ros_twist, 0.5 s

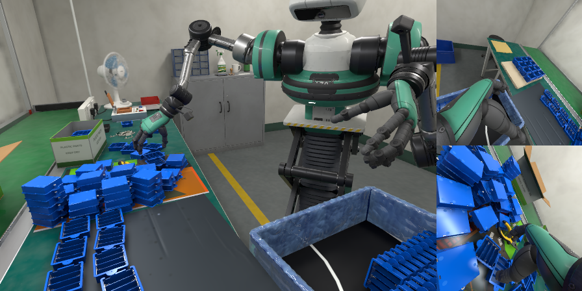R 394 -533 834, -13 -31 -94, 89 -46 3, 78, tips 15 1 124, 24 93 126, 6 93 125, -10 40 66, -22 39 59. L 563 116 1012, 35 -77 -54, -82 -53 23, 96, tips 15 12 123, 21 -106 124, 4 -106 125, -13 -107 122, -28 -104 102. Camera 1082 130 1171, -82 -46 -35, -47 88 -4

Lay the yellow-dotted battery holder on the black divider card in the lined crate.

right_twist: {linear: {x: -0.003, y: -0.001, z: -0.092}, angular: {x: 0.00, y: 0.00, z: 0.00}}
right_gripper: {position: 0.078}
right_thumb: {thumb_x: 0.000, thumb_y: 0.000, thumb_z: 0.000}
right_index: {index_x: 0.000, index_y: 0.000, index_z: 0.000}
right_middle: {middle_x: 0.000, middle_y: 0.000, middle_z: 0.000}
right_ring: {ring_x: 0.000, ring_y: 0.000, ring_z: 0.000}
right_little: {little_x: 0.000, little_y: 0.000, little_z: 0.000}
left_twist: {linear: {x: 0.000, y: 0.000, z: 0.000}, angular: {x: 0.00, y: 0.00, z: 0.00}}
left_gripper: {position: 0.096}
left_thumb: {thumb_x: 0.000, thumb_y: 0.000, thumb_z: 0.000}
left_index: {index_x: 0.000, index_y: 0.000, index_z: 0.000}
left_middle: {middle_x: 0.000, middle_y: 0.000, middle_z: 0.000}
left_ring: {ring_x: 0.000, ring_y: 0.000, ring_z: 0.000}
left_little: {little_x: 0.000, little_y: 0.000, little_z: 0.000}
